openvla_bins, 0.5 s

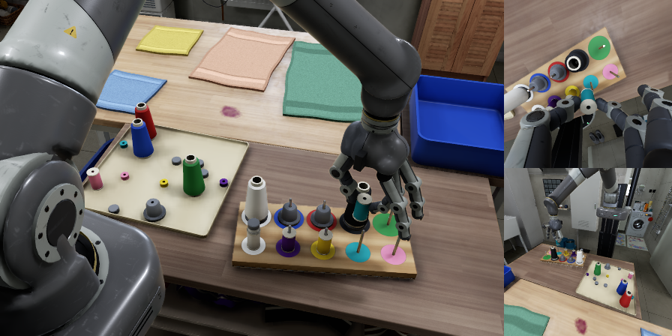R 215 59 858, 3 75 66, 80 38 -47, 22, tips 0 -24 176, 30 95 176, 0 22 178, -30 95 176. Base. Camera 1620, 0 -73 -68

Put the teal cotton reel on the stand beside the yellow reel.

135 141 130 128 128 128 13 128 128 128 128 128 128 128 128 128 128 128 128 128 128 128
